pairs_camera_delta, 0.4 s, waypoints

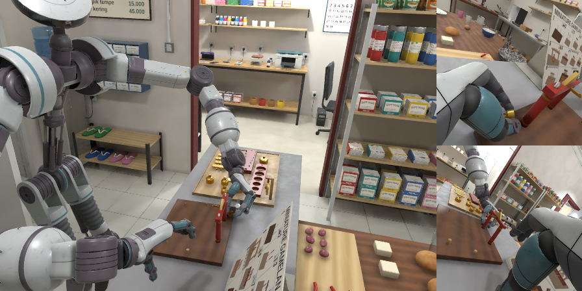R -130 292 866, 30 66 69, 60 -69 41, 119, tips 21 -14 152, 30 130 154, 6 130 154. L 55 256 1211, -46 79 -40, -84 -25 47, 6, tips 25 -37 154, 24 -73 155, 9 -54 91. Base. Camera 1620, 4 -91 -41

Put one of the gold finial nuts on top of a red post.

R: position x=+1 y=+0 z=-1 thumb thumb_x=+0 thumb_y=+0 thumb_z=+0 index index_x=+0 index_y=+0 index_z=+0 middle middle_x=+0 middle_y=+0 middle_z=+0 | L: position x=+0 y=-3 z=-2 rotation rx=-0.3 ry=-0.5 rz=-0.7 grip=-6 thumb thumb_x=-2 thumb_y=-15 thumb_z=-5 index index_x=+2 index_y=+14 index_z=-5 middle middle_x=+0 middle_y=+0 middle_z=-6 | base forward=+0 left=+0 turn_left=+0.0
